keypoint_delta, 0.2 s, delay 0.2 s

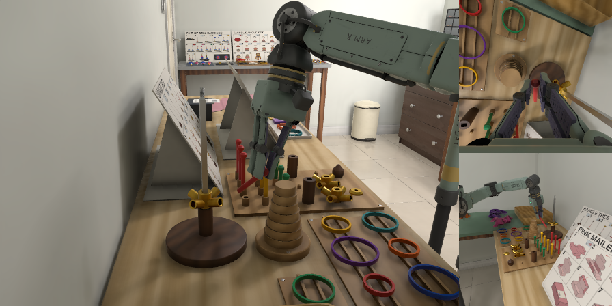R 59 246 608, -24 95 -21, -91 -29 -29, 14. Base. Camera 399, 0 34 94, 100 0 0

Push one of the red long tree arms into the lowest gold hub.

R501500451493502536522513534
